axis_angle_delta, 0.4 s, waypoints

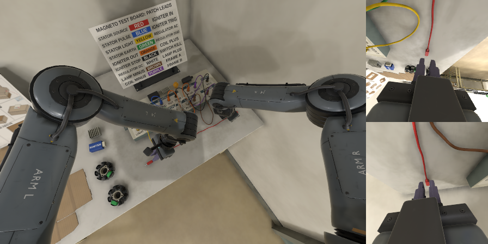R 556 -276 42, 26 -46 -85, 87 50 0, 15. L 349 115 73, -24 48 -85, -90 -44 0, 15. Base. Head -3 66. Camera 219 -3 736, 40 -2 -92, -5 -100 0

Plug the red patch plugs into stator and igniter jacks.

right position: 1.2 -1.9 -0.7; rotation: -0.83 -0.49 -0.25 7.6
left position: -0.8 1.9 -2.5; rotation: 0.92 0.39 0.00 7.2
base: 0.0 0.0 0.0
head: -0.1 0.0
